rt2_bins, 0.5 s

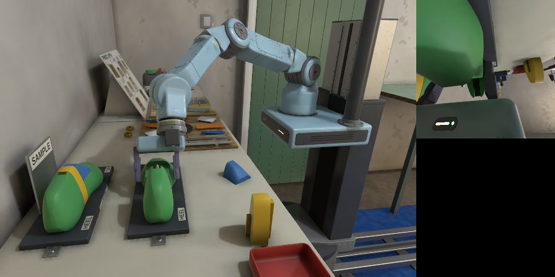R 609 507 868, 1 53 -85, -100 1 -1, 72. Camera 622 1050 1162, -15 -92 -36, -99 16 1

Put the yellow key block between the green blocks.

0 117 125 174 106 129 174 67
